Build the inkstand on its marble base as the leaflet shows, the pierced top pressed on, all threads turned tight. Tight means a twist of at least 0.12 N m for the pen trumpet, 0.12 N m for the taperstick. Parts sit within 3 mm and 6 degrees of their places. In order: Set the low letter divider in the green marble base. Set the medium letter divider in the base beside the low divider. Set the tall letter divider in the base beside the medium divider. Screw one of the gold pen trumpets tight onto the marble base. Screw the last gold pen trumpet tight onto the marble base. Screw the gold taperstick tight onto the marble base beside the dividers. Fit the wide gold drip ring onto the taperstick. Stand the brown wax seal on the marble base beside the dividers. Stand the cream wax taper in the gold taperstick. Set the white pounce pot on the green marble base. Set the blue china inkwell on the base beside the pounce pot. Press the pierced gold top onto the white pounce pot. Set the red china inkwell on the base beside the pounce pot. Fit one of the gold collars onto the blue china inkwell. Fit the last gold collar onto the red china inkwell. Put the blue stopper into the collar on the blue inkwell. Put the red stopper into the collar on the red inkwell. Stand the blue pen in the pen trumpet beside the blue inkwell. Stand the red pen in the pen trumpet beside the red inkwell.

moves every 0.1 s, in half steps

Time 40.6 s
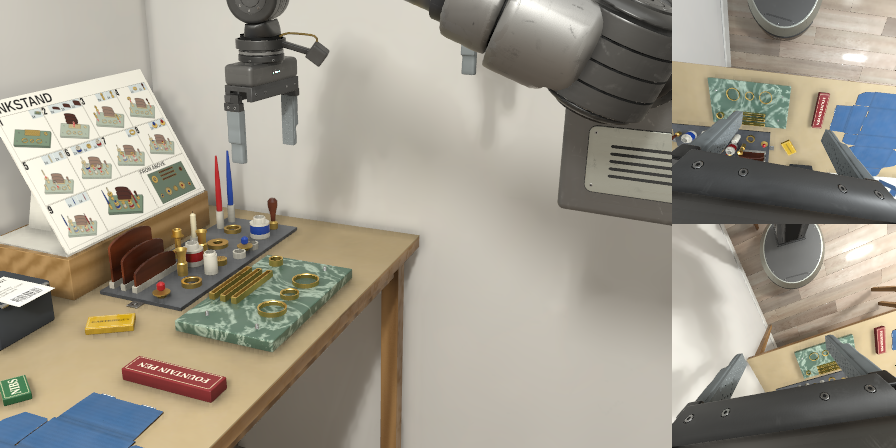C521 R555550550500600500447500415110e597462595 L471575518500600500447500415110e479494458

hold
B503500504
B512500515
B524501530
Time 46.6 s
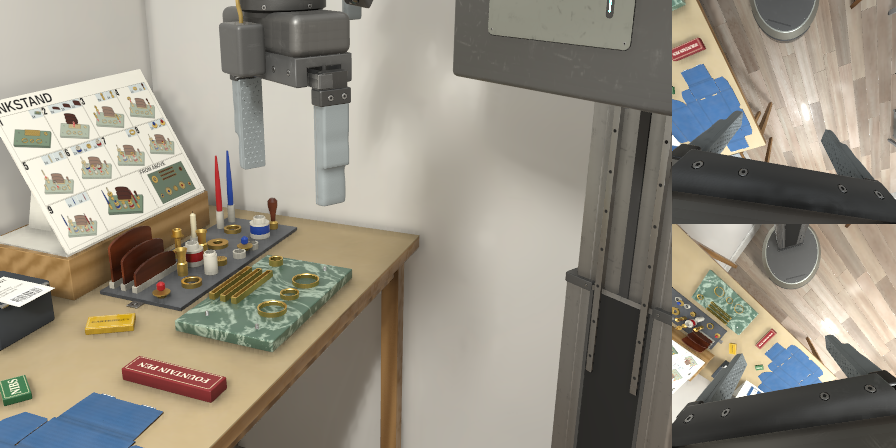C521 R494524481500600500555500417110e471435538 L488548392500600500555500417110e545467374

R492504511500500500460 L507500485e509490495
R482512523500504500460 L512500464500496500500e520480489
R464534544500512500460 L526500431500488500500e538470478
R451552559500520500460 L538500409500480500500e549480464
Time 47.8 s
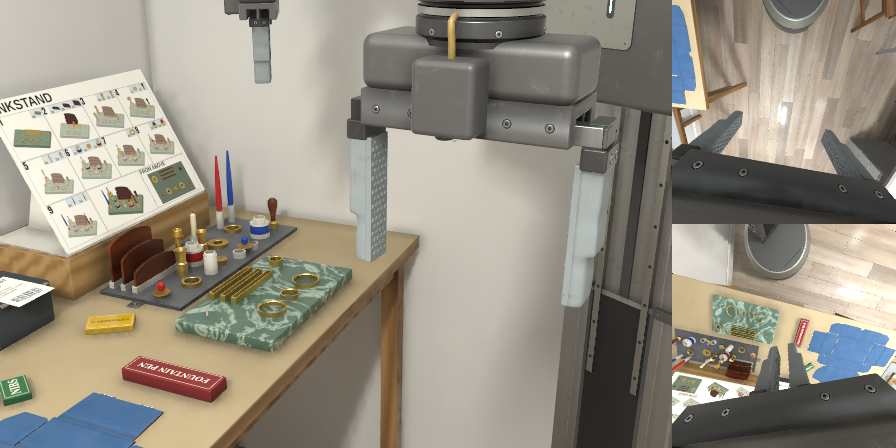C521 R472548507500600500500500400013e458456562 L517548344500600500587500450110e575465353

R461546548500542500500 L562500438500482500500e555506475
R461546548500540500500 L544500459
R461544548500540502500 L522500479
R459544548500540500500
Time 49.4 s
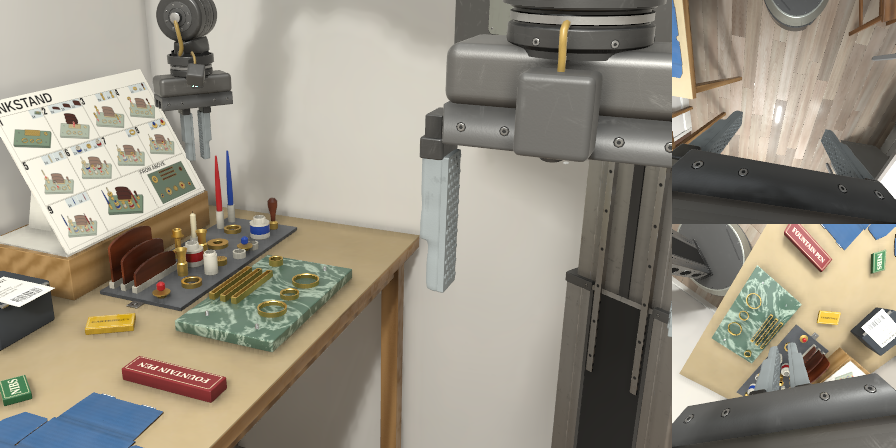C521 R441584544500600499410500457013e461490595 L525548337500600500589501455110e584466349

R462546546500542500500e509532518
R461544548500540500500e509532516
R462546546500540500500e508532514
R462546546500542502500e507528509
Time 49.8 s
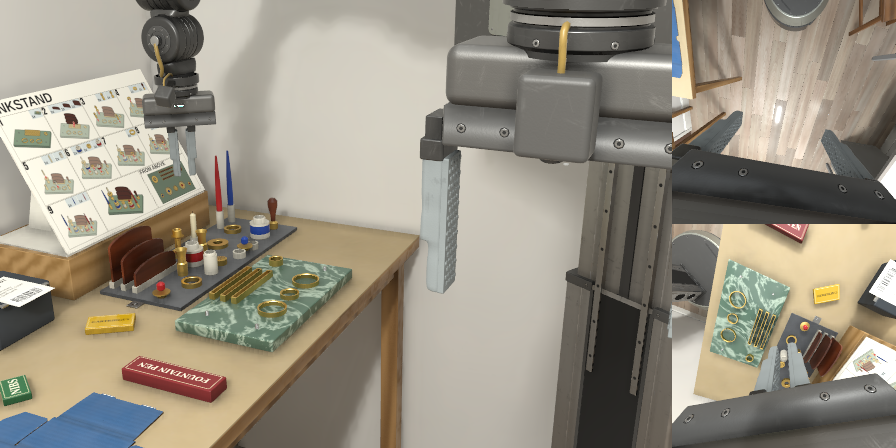C521 R434593553501600499401500484013e463497599 L525548337500600500589501455110e584466349

R462544546502542502500e503528507
R461544548502540502500e504530503
R462544546500540500500e500524500
R461546548500542500500
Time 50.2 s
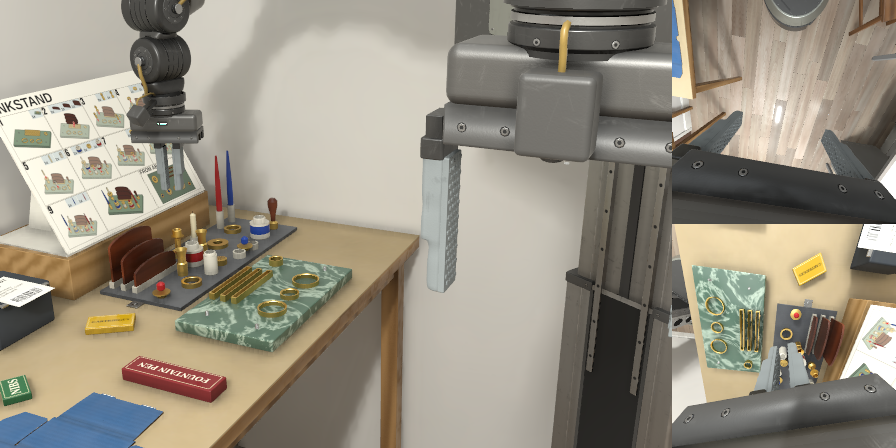C521 R427601561500600500400500508013e463502599 L525548337500600500589501455110e584466350

R457550551500542500500
R454554555500540502500
R449558560500534502500
R449560562500526502500
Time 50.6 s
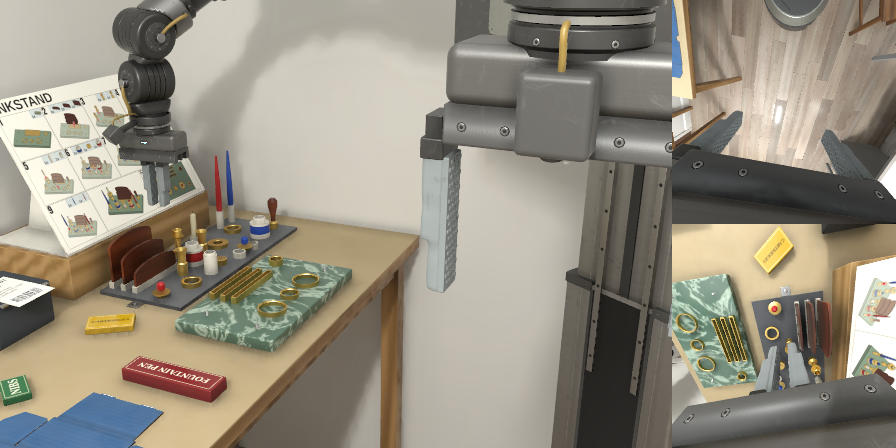C521 R417613573500600500407500536013e461506596 L525548337500600500589501455110e584466349

R456550553500516500500
R469536535
R485518518
hold
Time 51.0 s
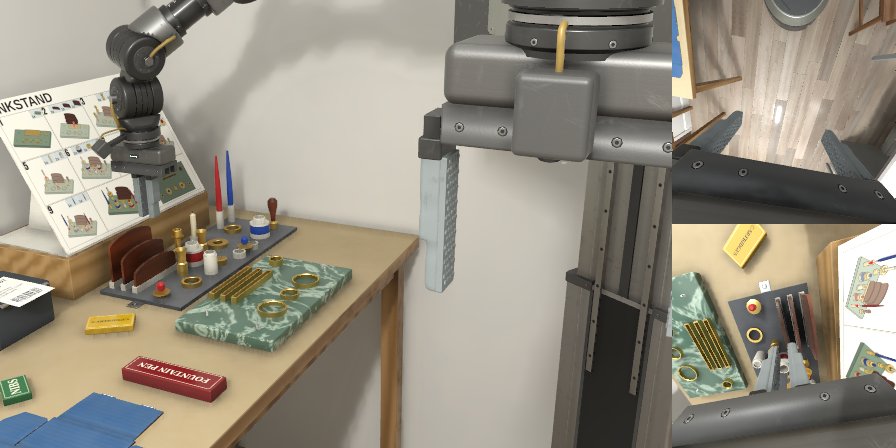C521 R411619579501600500409501541013e458511592 L525548337500600500589500455110e584466350

hold
hold
hold
R500514498
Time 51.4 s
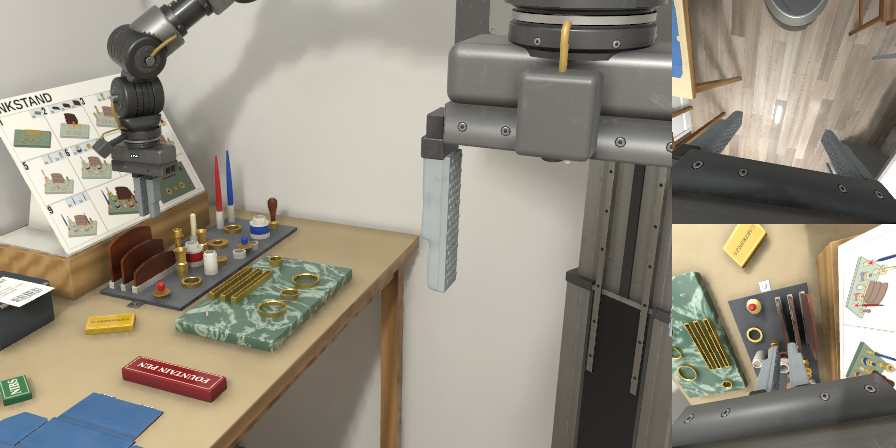C521 R411619579500600500409500541013e458511592 L525548337500600500589501455110e584466349

R502532498500502500500
R502560498
R502582498502502502500
R500590500
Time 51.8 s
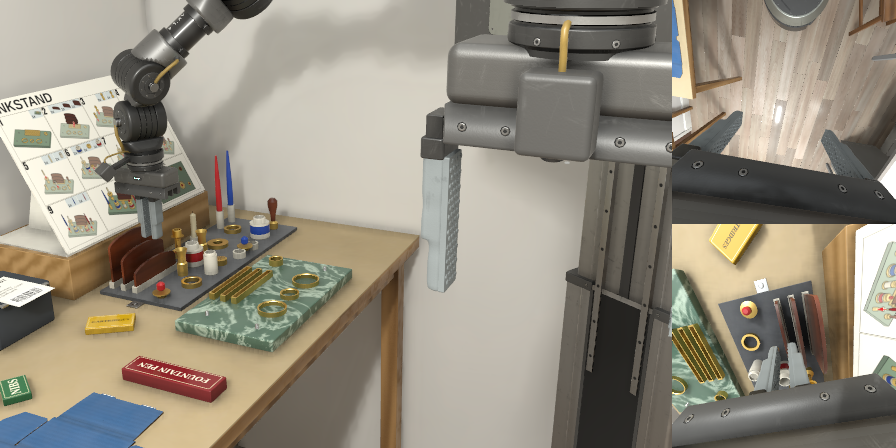C521 R412632579500600500409500542013e457517587 L525548337500600500589501455110e584466350

R500582500
R500556500
R502534500
R500514500
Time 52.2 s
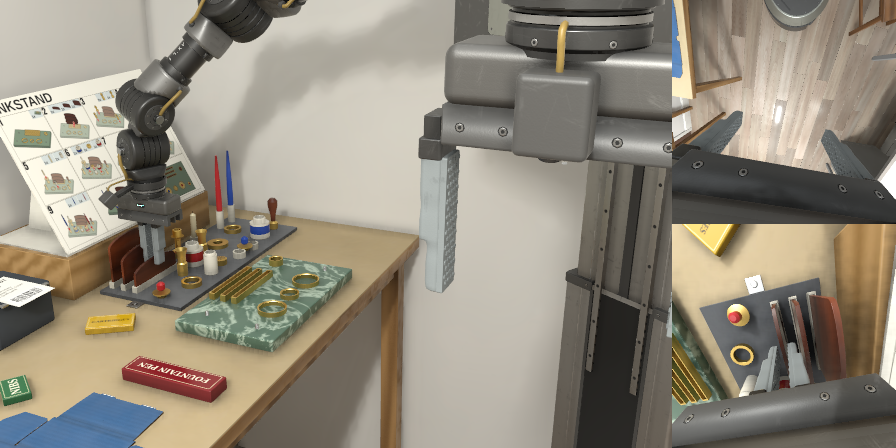C521 R412642579500600501409499542013e456527582 L525548337500600500589500455110e584466350

hold
hold
R500498500500500500487
hold
hold
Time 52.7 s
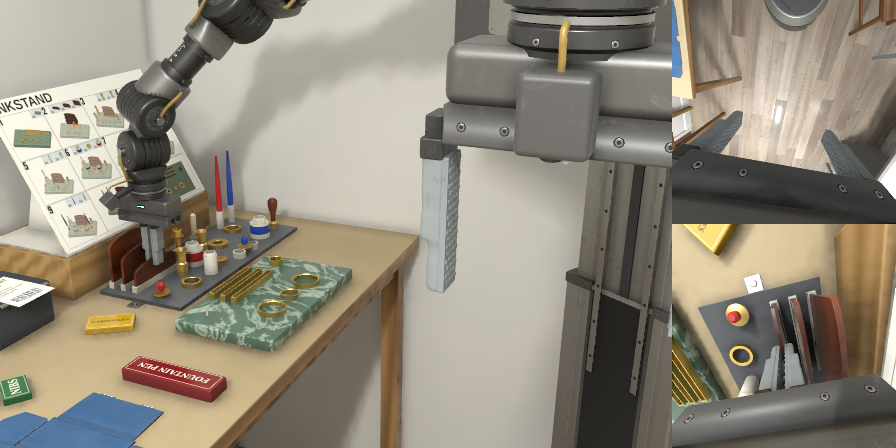C521 R411642579499600500409499542004e456527581 L525548337500600500589501455110e584466350

hold
R500498500
R500488498
R502474498
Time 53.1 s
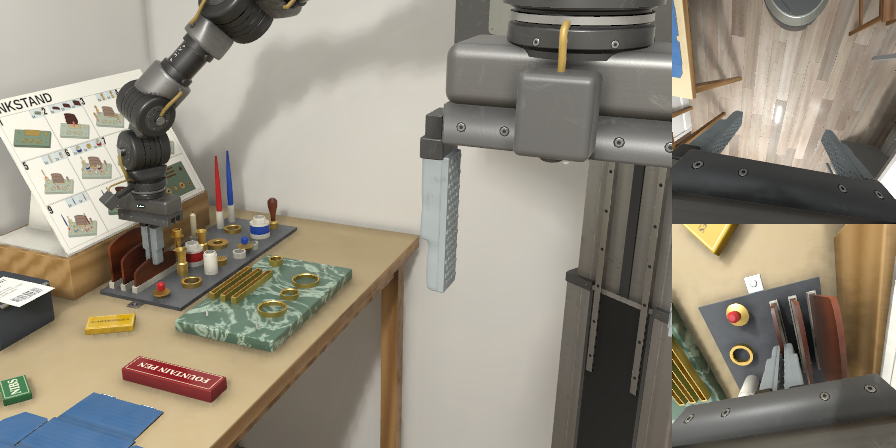C521 R411642579499600500409499542004e456527582 L525548337500600500589501455110e584466350

R505450497
R515430496
R537420486e517428556
R561426476e527436564
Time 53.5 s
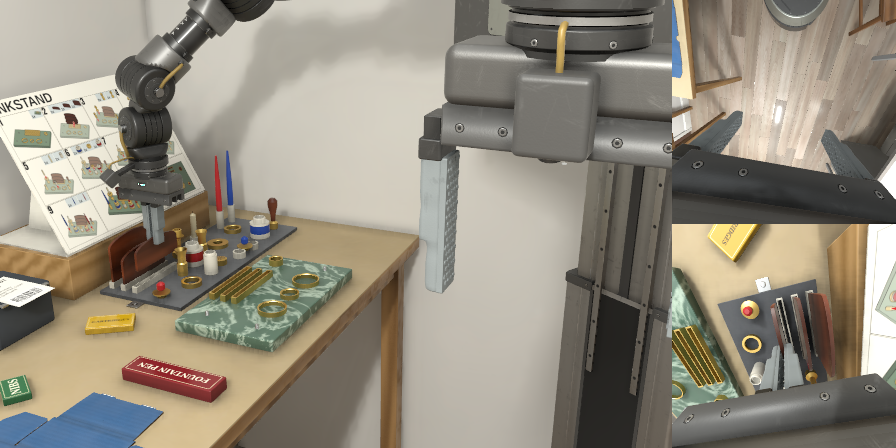C521 R414630578499600501409499542004e458516590 L525548337500600500589500455110e584466350

R583450466
R596476460
R601500457
R601512457
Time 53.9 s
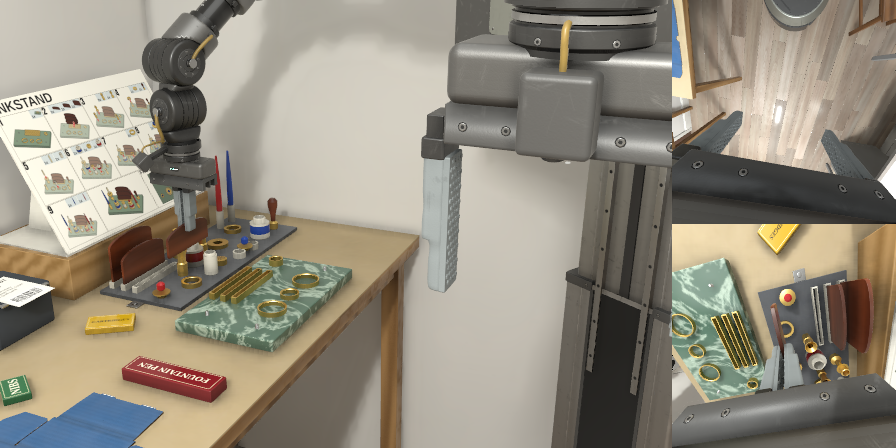C521 R432623571499600501409499542004e464510600 L525548337500600500589501455110e584466350

R603520457
R601522457
R596526460
R585528464
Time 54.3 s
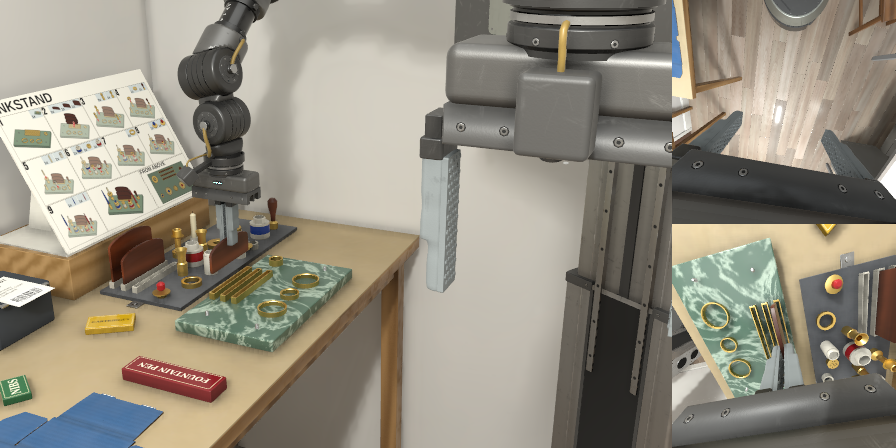C521 R451628562499600501409499542004e466513602 L525548337500600500589500455110e584466350

R557532475
R529532487
R509522495
R502510500
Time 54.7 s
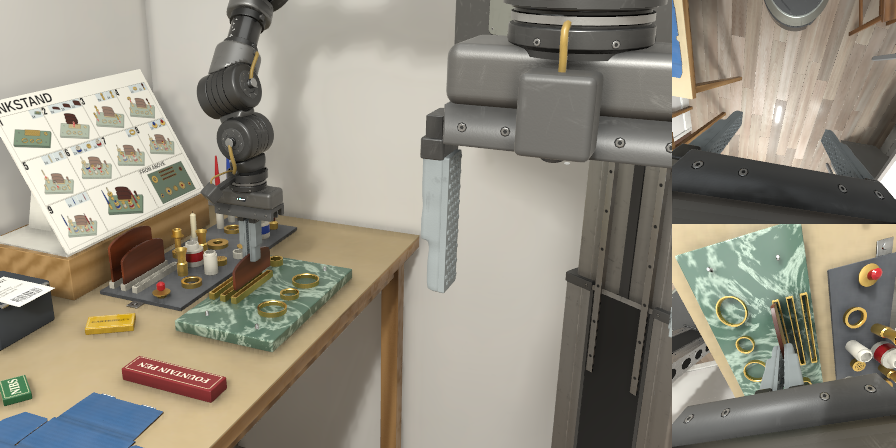C521 R459633559500600501409499542004e465517599 L525548337500600500589501455110e584466349

hold
hold
hold
R500506500
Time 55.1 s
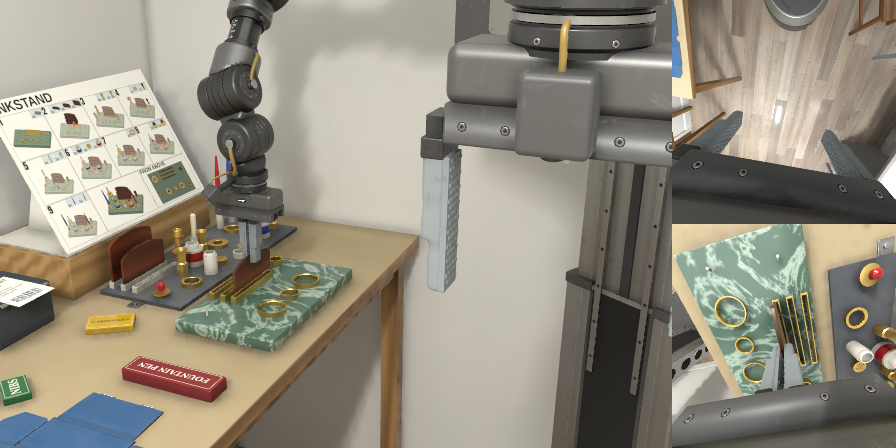C521 R459634559499600500409499542004e465517599 L525548337500600500589501455110e584466349

R498514502
R500520502
R500520500
R500518500
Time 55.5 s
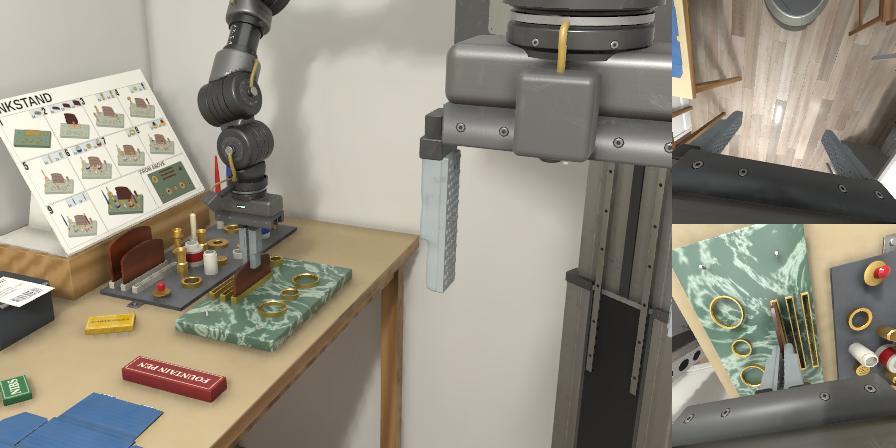C521 R459637559499600500409499542004e464518598 L525548337500600500589500455110e584466350

R500514500
R502508500
hold
hold
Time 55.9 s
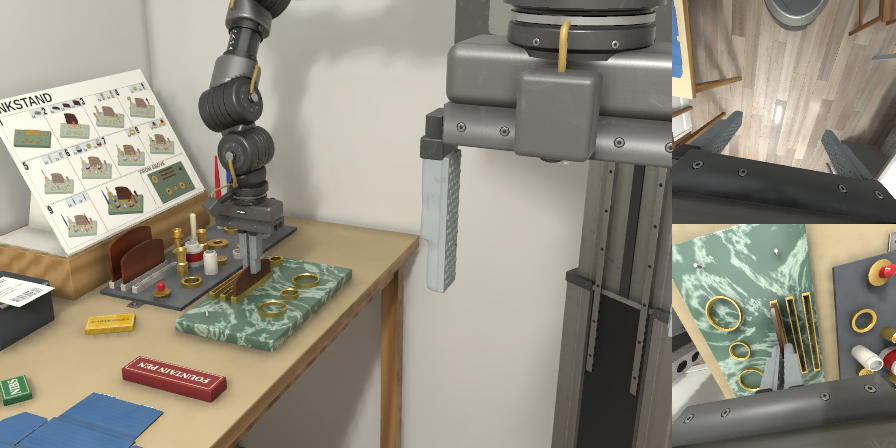C521 R459639559499600500409499542004e464520597 L525548337500600500589501455110e584466350

R500500500500500500510
R500500500500500500508
hold
hold
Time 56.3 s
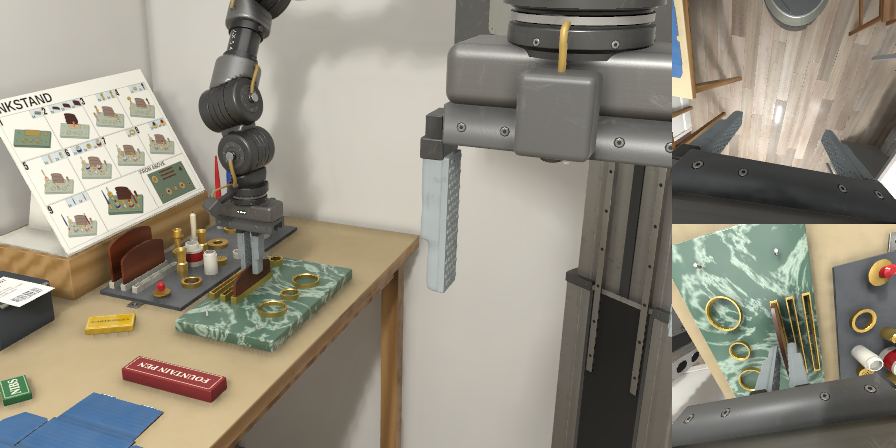C521 R459639559499600500409499542012e464520597 L525548337500600500589501455110e584466350

R500498500
R500484500
R496466501
R472454511
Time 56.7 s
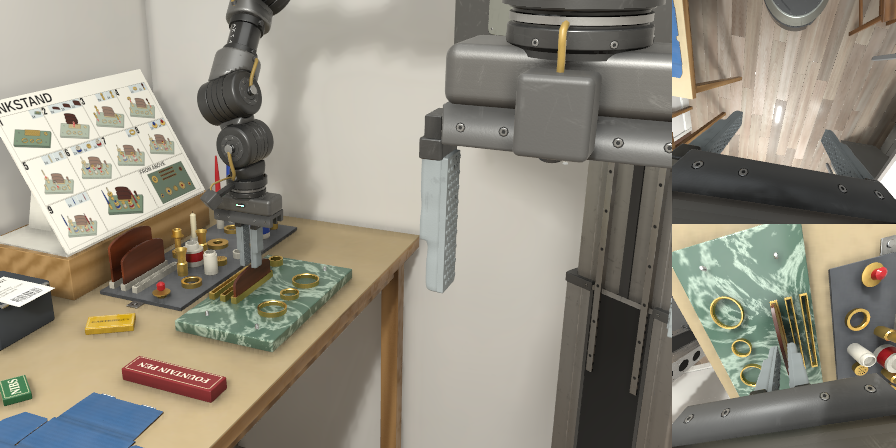C521 R458635560499600500409499542012e464518599 L525548337500600500589500455110e584466350

R445452525
R416466538
R399482543
R391494546
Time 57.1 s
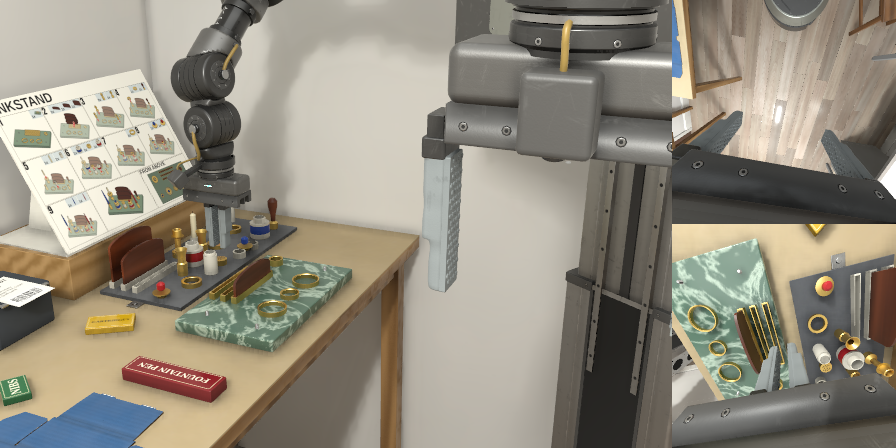C521 R442629567499600500409499542012e466514601 L525548337500600500589501455110e584466350

R389494546
R390494548500500500500
R392494548
R393494544500500500500
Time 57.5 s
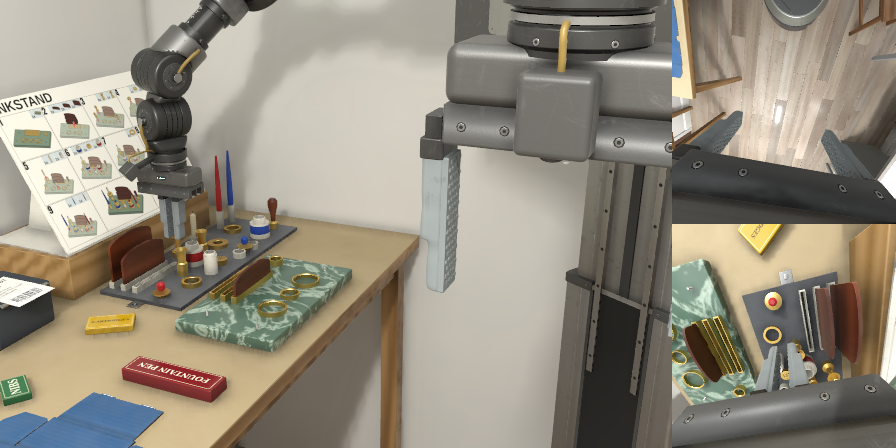C521 R420628576500600500409500542012e462515596 L525548337500600500589501455110e584466349

R401494542
R421494533
R447496523
R474498512
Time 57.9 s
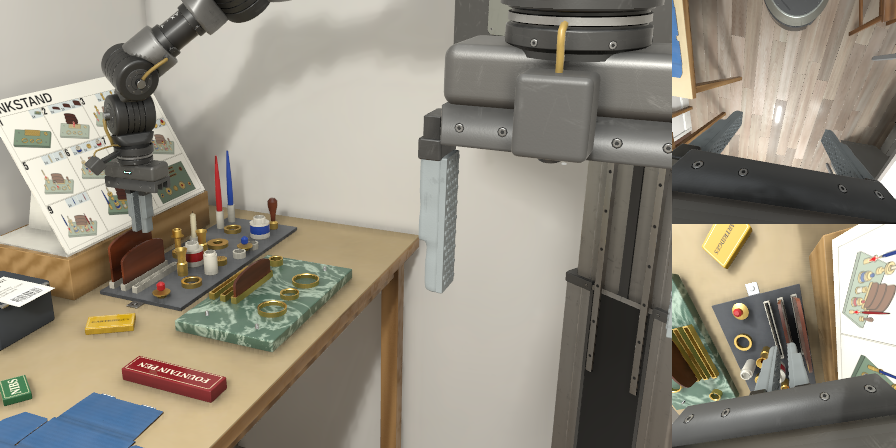C521 R406627581500600500409500542012e456518586 L525548336500600500589500455110e584466350

hold
R500500502
hold
hold
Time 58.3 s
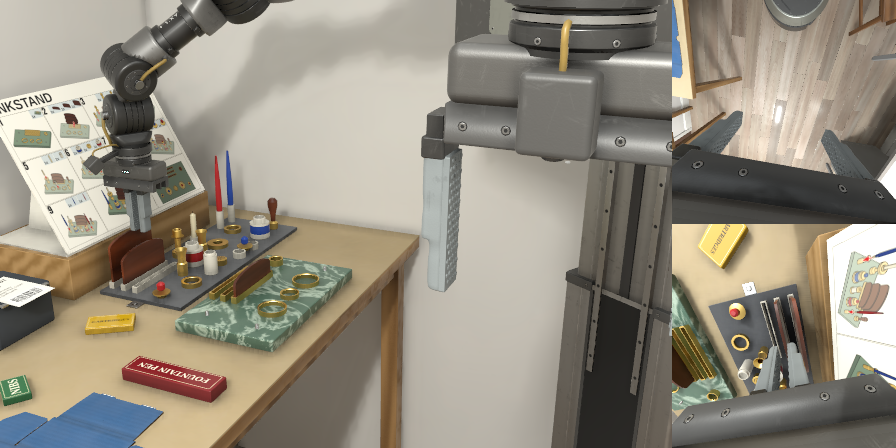C521 R406627582500600500409500542012e456519584 L525548337500600500589501455110e584466349

R500512500
R500526500
R500540500
R500548500
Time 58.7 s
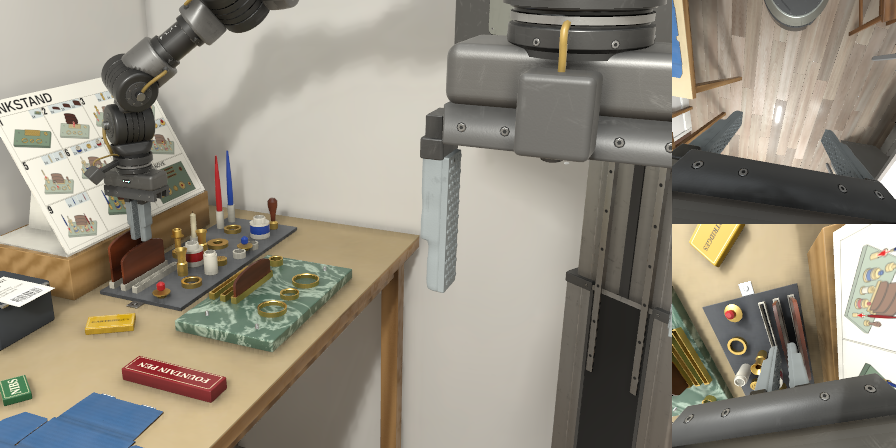C521 R406632582500600500409500542012e455522582 L525548337500600500589501455110e584466350

R500540500
R500528500
hold
hold
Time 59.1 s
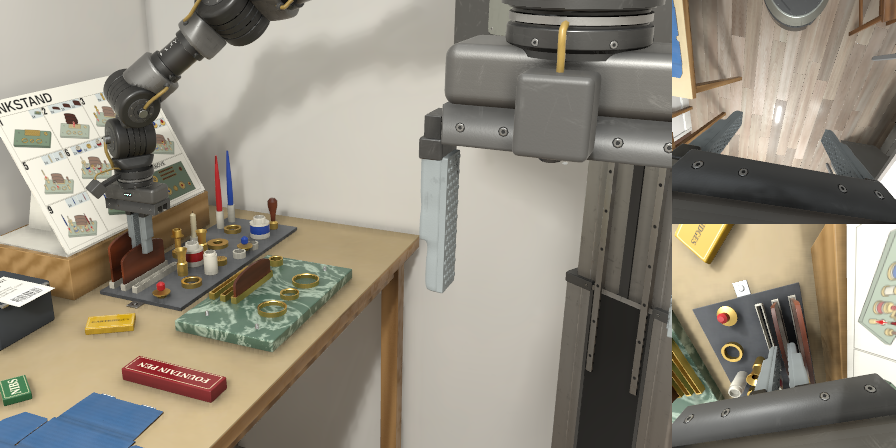C521 R406638582500600500409500542012e455528579 L525548337500600500589500455110e584466349

hold
R500500502500500500488
R500500502
hold
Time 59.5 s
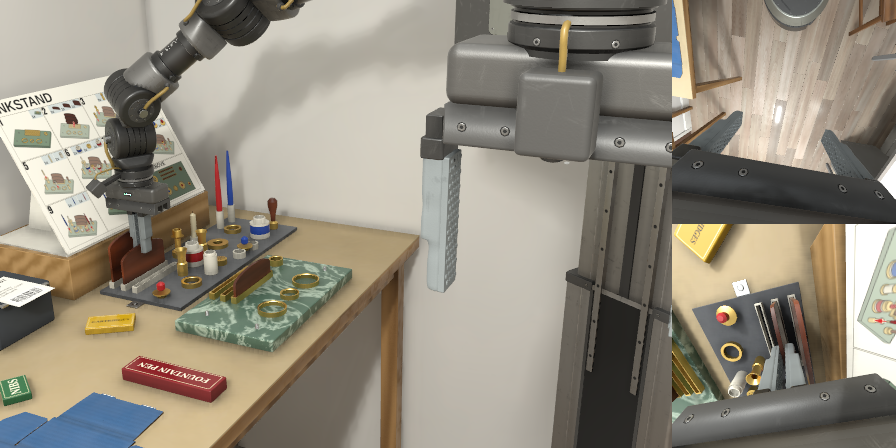C521 R406637582500600500409500542007e455528579 L525548337500600500589501455110e584466349

hold
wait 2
R500494500
R500482500
R502462498
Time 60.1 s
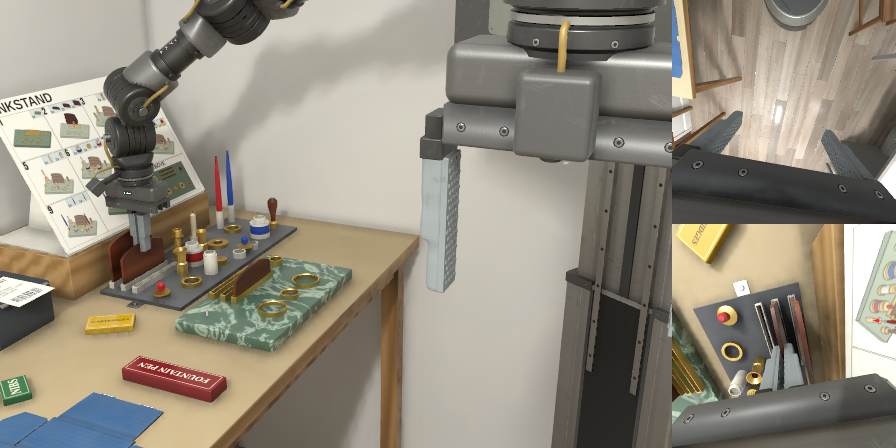C521 R406636582500600500409500542004e455526579 L525548337500600500589500455110e584466350

R509436497
R526422488
R550420480
R575438468e538440574
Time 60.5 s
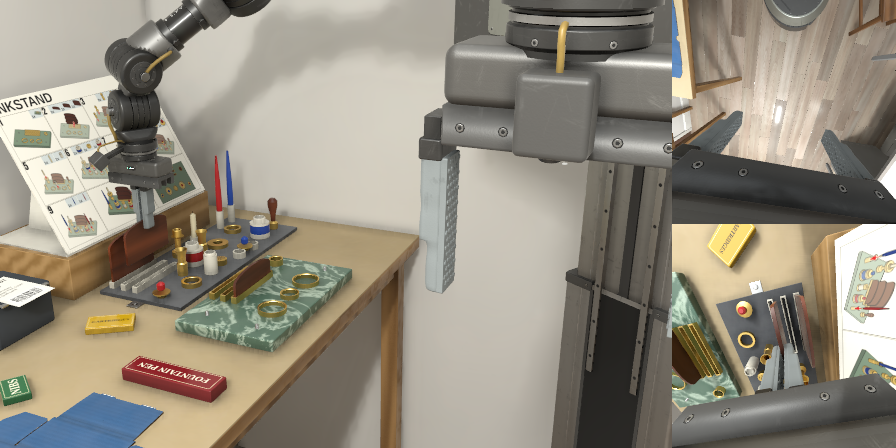C521 R410623580500600500409499542004e458515590 L525548337500600500589500455110e584466350

R592462461
R601490457
R605506455
R603516455
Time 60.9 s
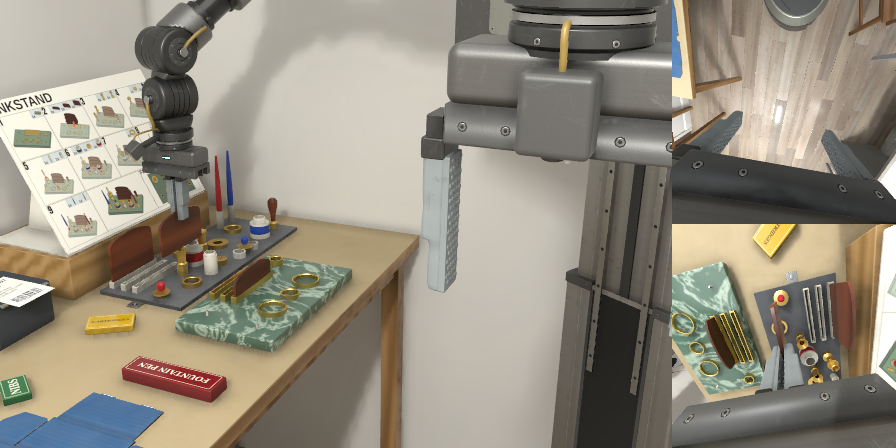C521 R429619572499600500409499542004e465509602 L525548337500600500589501455110e584466350

R603520455
R601524457
R594526460
R572530470
